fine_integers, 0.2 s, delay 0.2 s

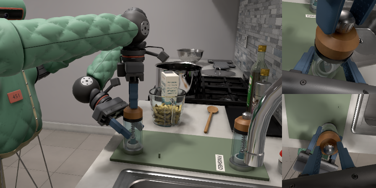R 665 -238 1077, 0 0 -100, 27 -96 0, 34. L 666 -239 988, 81 -35 -47, -40 -92 0, 57. Camera 804 -964 1311, -15 95 -28, 99 16 1
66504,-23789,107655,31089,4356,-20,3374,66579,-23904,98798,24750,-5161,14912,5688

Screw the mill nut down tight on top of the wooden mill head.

66487,-23838,107619,30957,5291,-49,874,66606,-23895,98639,24751,-5152,14908,4704
